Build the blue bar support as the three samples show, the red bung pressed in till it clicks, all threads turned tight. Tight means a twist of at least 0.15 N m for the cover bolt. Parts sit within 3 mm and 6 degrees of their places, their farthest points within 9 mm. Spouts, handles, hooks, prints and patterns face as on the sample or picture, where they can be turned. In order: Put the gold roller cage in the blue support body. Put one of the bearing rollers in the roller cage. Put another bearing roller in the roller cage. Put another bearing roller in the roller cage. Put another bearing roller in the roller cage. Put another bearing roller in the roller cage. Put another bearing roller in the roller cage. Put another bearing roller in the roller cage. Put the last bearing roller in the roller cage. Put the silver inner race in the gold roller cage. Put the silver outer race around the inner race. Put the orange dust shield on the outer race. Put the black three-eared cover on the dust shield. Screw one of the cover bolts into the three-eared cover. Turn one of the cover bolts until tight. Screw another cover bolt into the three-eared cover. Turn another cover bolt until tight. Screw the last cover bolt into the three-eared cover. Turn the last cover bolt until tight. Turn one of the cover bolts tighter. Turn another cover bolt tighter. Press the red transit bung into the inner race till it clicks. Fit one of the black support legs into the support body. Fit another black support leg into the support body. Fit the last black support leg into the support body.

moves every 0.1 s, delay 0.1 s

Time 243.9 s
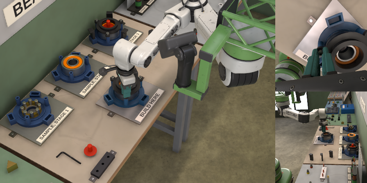C547 R488824546500600500471500596012e556755598

R500500500500556500500
R500500500500556500500e499507499
R500500500500556500500
R500500500500557500500
R500500500500557500500
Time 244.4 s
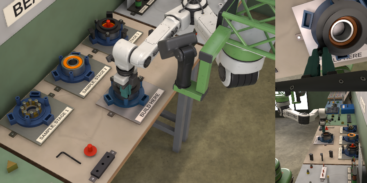C547 R488824546500600500565500576012e556758598

R500500500500556500500e501506500
R500500501500556500500
R500500501500557500500
R500500501500557500500
R500500501500556500500e501509499
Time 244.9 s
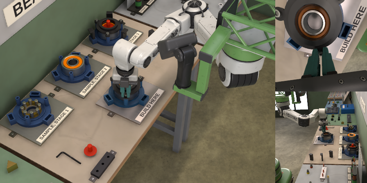C547 R488824546500600500598500482012e556763598

R500500501500556500500
R501500501500557500500
R501500501500557500500e502509499
R501500500500556500500
R501500500500556500500
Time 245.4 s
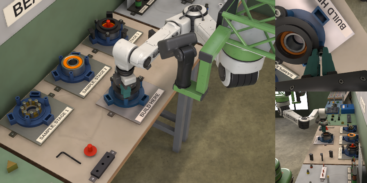C547 R487824546500600500535500406012e557768597

R501500500500556500500
R501500500500557500500e501511498
R501500500500557500500
R501500500500556500500e500505499
R501500500499556500500e499492501
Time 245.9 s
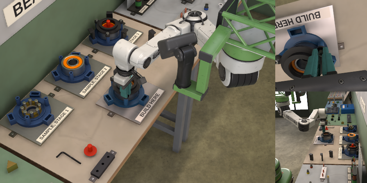C547 R487824546500600500446500416012e557774596

R501500500499556500500e501493502
R501500500500556500510
R501500500500556500505
R501500499500553500500e500511497
R500500499500534500500
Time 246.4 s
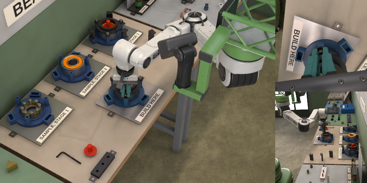C547 R488824546500600500400500503012e557775596

hold
R500500500500502500500
hold
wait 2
R500495500
R500491500500496500500
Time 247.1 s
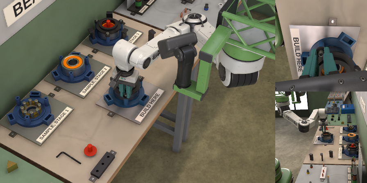C547 R488824546500600500406500533017e557777595

R500493500500477500500
R500498500500456500500e501491503
R500500500500446500500
R501499500500444500500e501488503
R501499500500444500500
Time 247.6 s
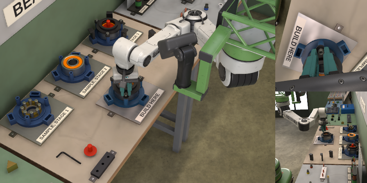C547 R488822546500600500402500481017e557773596

R500499500500443500500
R500500500500443499500e499489502
R500500499500444499500
R500500500500444500500
R500500500500443500500e499490501
